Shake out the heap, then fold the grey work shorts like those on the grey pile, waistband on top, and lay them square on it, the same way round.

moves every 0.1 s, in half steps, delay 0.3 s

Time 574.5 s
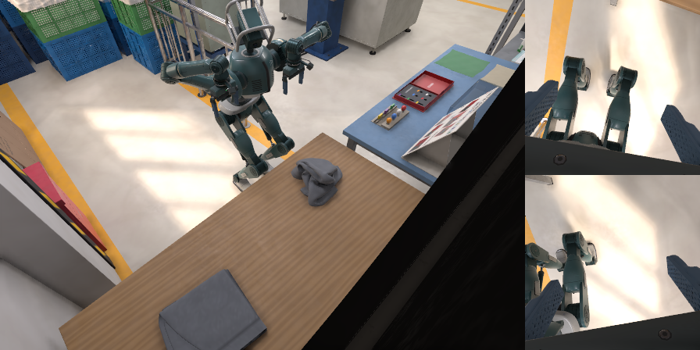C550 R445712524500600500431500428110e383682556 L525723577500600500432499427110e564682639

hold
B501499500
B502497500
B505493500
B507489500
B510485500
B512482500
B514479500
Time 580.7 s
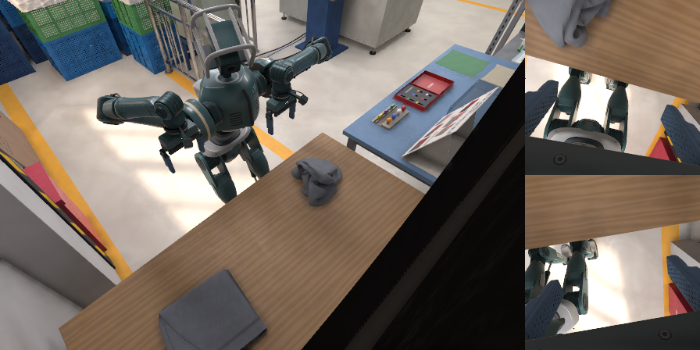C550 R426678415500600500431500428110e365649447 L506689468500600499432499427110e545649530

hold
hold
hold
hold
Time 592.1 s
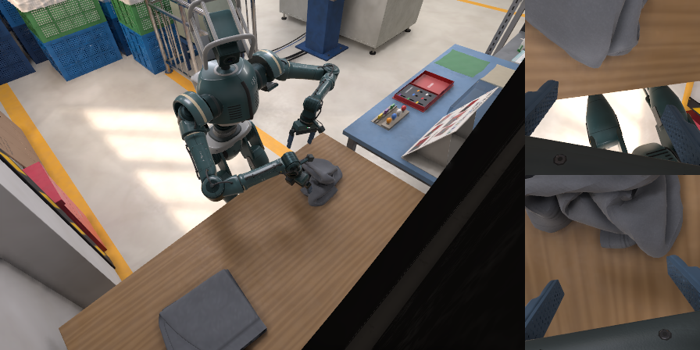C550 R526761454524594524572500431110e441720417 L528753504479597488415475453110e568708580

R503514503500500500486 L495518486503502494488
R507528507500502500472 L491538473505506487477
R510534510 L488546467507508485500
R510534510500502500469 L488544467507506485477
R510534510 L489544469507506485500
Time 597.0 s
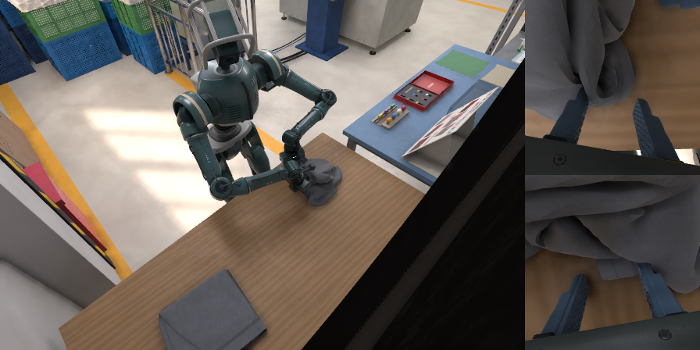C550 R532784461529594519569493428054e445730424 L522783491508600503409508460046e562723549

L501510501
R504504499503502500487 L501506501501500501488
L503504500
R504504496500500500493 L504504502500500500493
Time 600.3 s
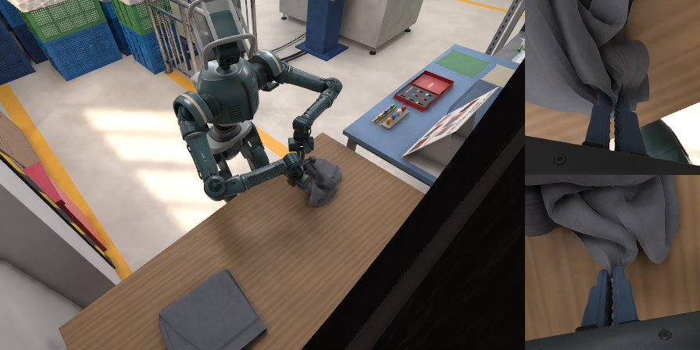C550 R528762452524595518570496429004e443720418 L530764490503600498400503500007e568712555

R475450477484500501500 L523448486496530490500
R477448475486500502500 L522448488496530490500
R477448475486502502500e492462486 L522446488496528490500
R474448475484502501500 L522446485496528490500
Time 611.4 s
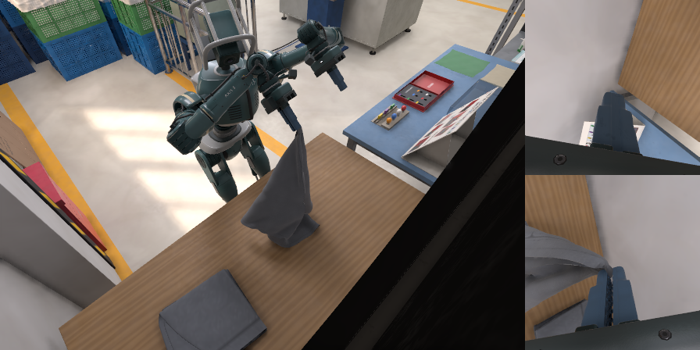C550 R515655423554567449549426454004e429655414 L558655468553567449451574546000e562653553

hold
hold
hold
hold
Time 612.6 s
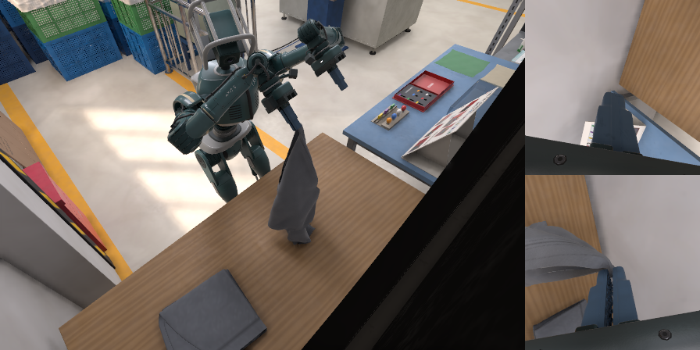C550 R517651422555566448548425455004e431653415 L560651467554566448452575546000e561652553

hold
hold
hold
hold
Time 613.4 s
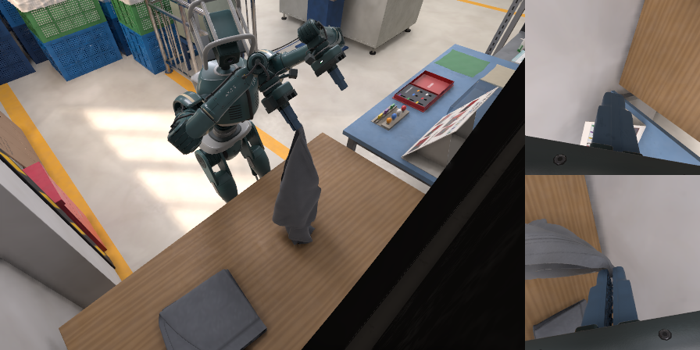C550 R517651422555566448548425455004e431653415 L560651467554566448452575546000e561652553

hold
hold
hold
hold
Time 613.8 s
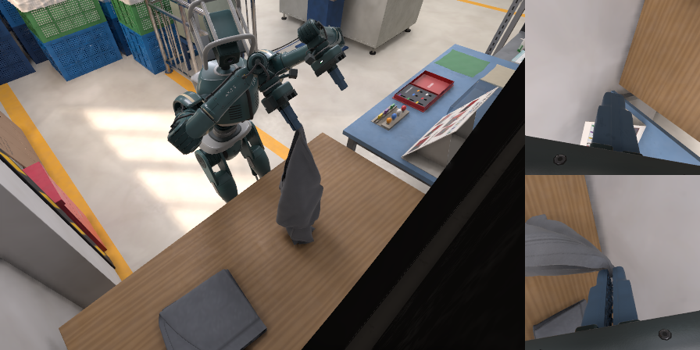C550 R517651422555566448548425455004e431653415 L560651467554566448452575546000e561652553

hold
hold
hold
hold
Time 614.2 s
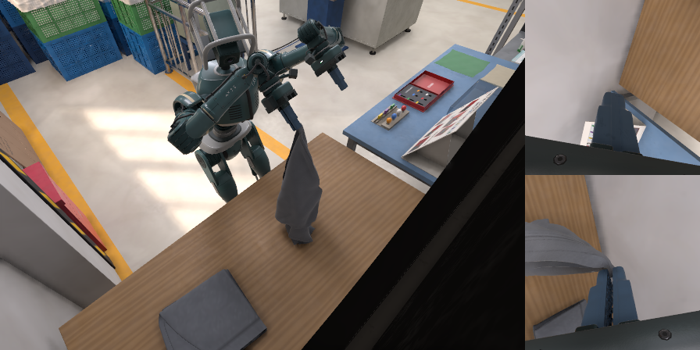C550 R517651422555566448548425455004e431653415 L560651467554566448452575546000e561652553

hold
hold
hold
hold
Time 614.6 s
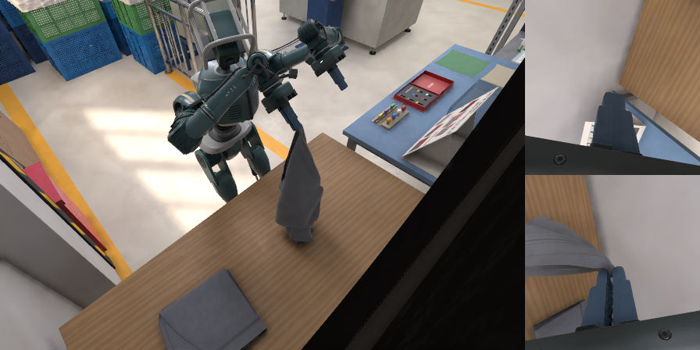C550 R517651422555566448548425455004e431653415 L560651467554566448452575546000e561652553

hold
hold
hold
hold
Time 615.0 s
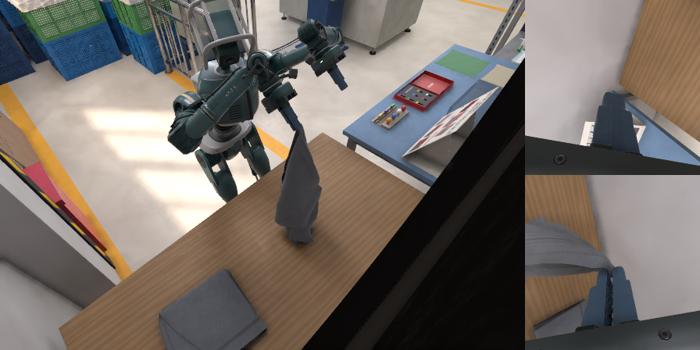C550 R517651422555566448548425455004e431653415 L560651467554566448452575546000e561652553

hold
hold
hold
hold
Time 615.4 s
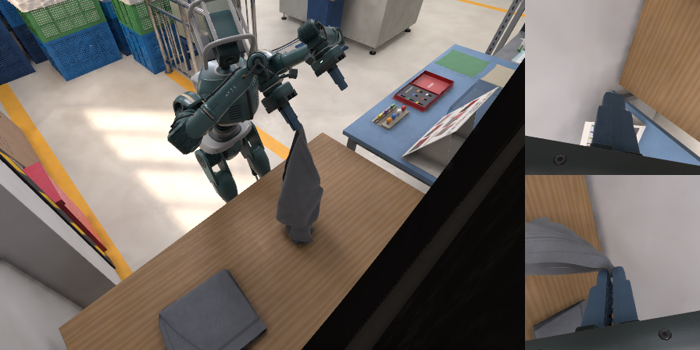C550 R517651422555566448548425455004e431653415 L560651467554566448452575546000e561652553

hold
hold
hold
hold
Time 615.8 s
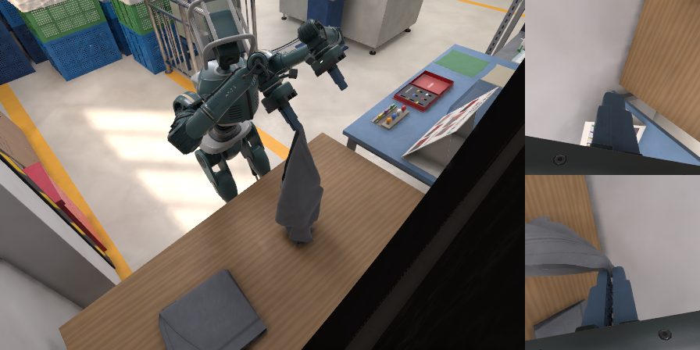C550 R517651422555566448548425455004e431653415 L560651467554566448452575546000e561652553

hold
hold
hold
hold
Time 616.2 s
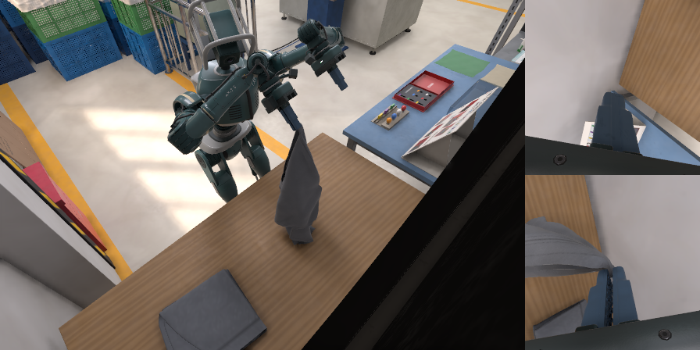C550 R517651422555566448548425455004e431653415 L560651467554566448452575546000e561652553

L500498500
R500488500e496488501 L500488500e497488500
R500472500e496472501 L499474501e499472501
R499456501e499460501 L499458501e499460499
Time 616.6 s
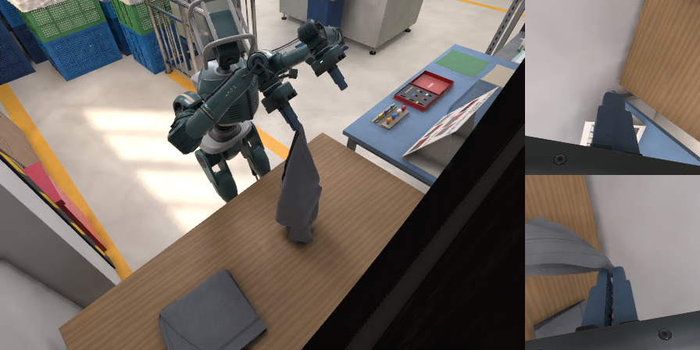C550 R517651422555566448548425455004e431653415 L560651467554566448452575546000e561652553

R499448501e501454501 L499448501e497454497
R499450501e501456501 L500450500e497454497
R500454500e500458500 L500456500e499456499
R500458500e500458500 L500460500e500458500
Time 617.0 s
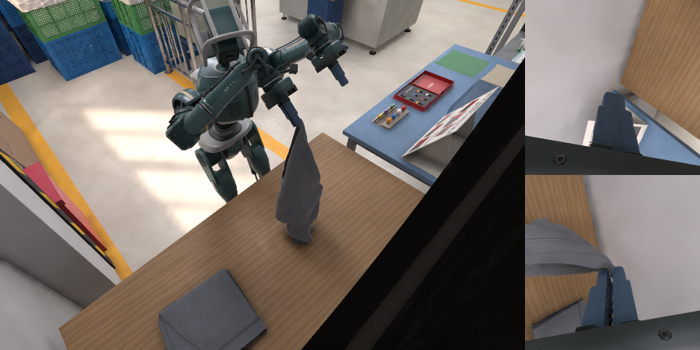C550 R517646422555566448548425455004e430648415 L560646467554566448452575545000e561647552

R500458500e500458500 L500460500e500458500
R499464501e497462497 L500466500e501462501
R500478500e496472496 L500480500e504472502
L500494500
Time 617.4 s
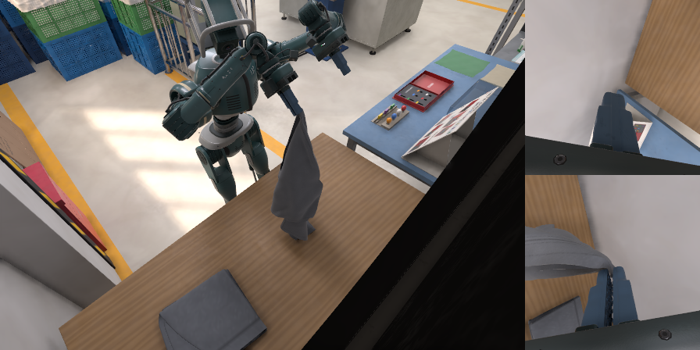C550 R516636422554566448548425455004e431639416 L560636467554566448452575546000e561637552

R500500500
hold
hold
L499498501
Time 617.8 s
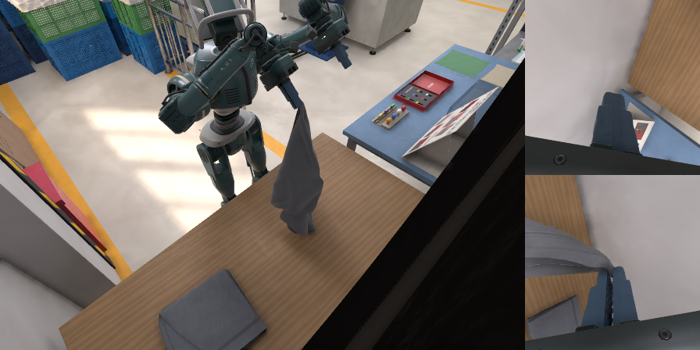C550 R517631422555566448548425455004e430633415 L559631467554566448452575546000e561631553

hold
hold
hold
hold
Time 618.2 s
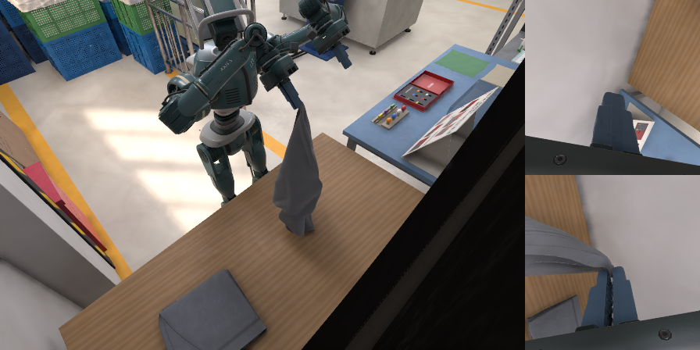C550 R516632422555566448548425455004e430633415 L560631467554566448452575546000e561632553

hold
hold
hold
hold
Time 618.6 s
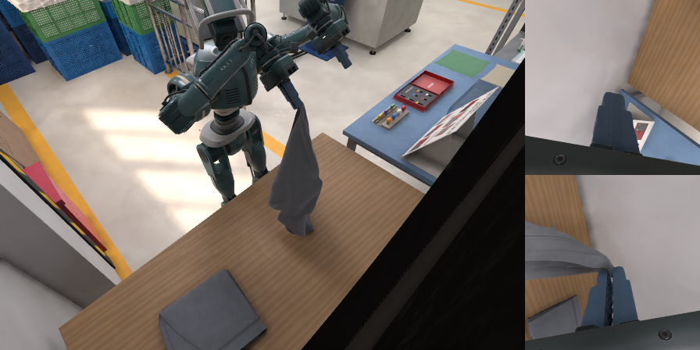C550 R516631422555566448548425455004e430633415 L560631467554566448452575546000e561632553

hold
hold
hold
hold
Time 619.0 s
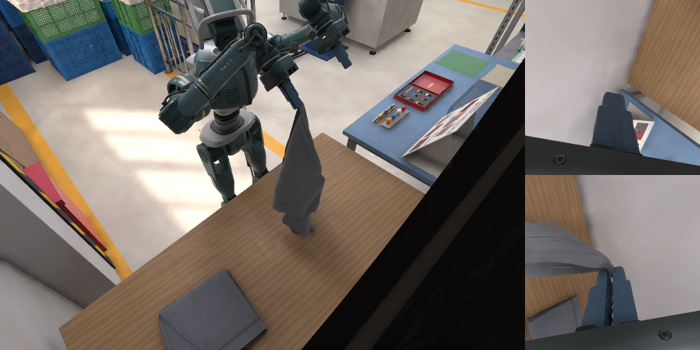C550 R516631422555566448548425455004e430633415 L560631467554566448452575546000e561632553

hold
hold
hold
hold
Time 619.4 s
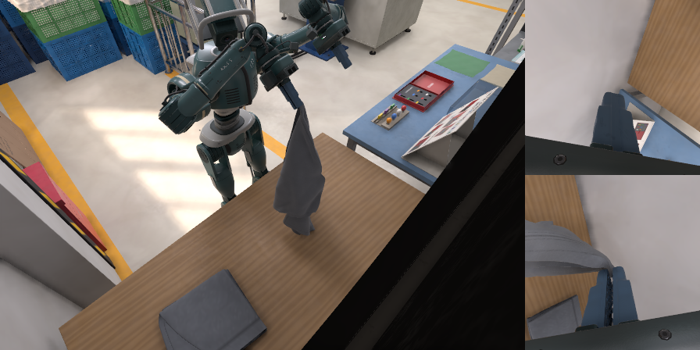C550 R516631422555566448548425455004e430633415 L560631467554566448452575546000e561632553

hold
hold
hold
hold
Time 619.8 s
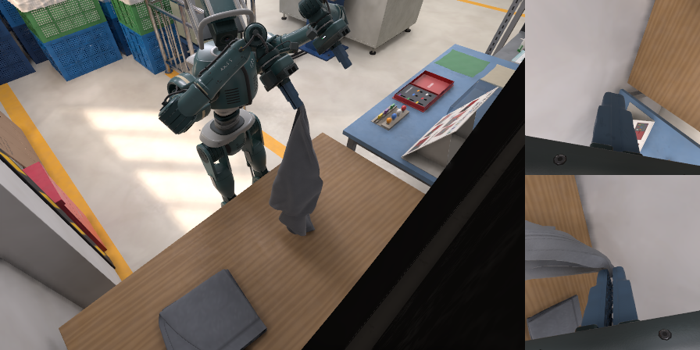C550 R516631422555566448548425455004e430633415 L560631467554566448452575546000e561632553

hold
hold
hold
hold
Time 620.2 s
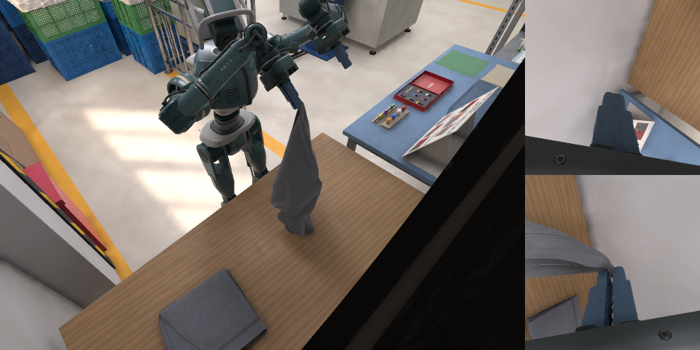C550 R516631422555566448548425455004e430633415 L560631467554566448452575546000e561632553

hold
hold
hold
hold
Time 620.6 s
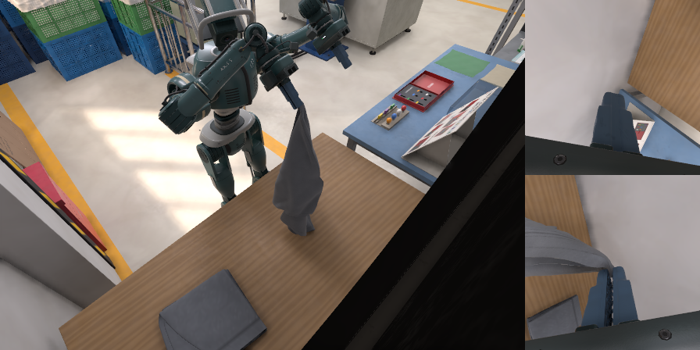C550 R516631422555566448548425455004e430633415 L560631467554566448452575546000e561632553

hold
hold
hold
hold
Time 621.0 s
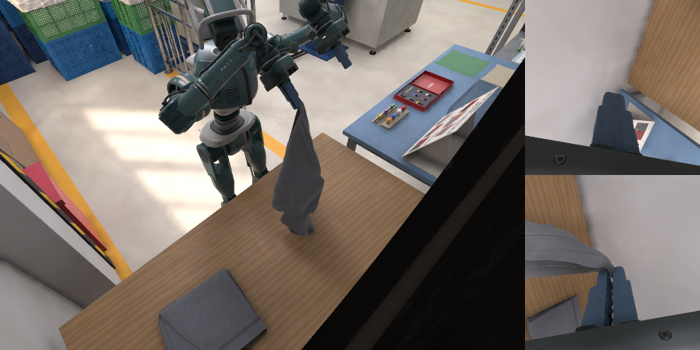C550 R516631422555566448548425455004e430633415 L560631467554566448452575546000e561632553

hold
hold
hold
hold
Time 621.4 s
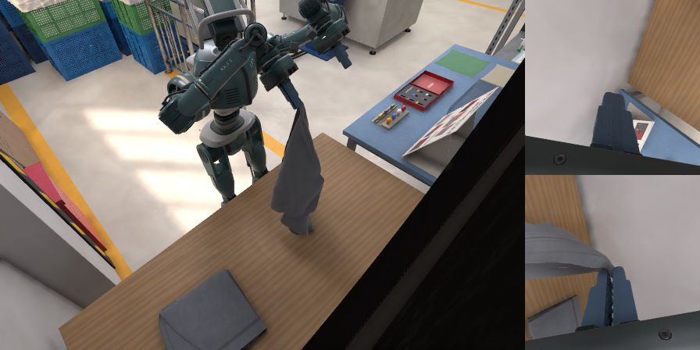C550 R516631422555566448548425455004e430633415 L560631467554566448452575546000e561632553

hold
hold
hold
hold
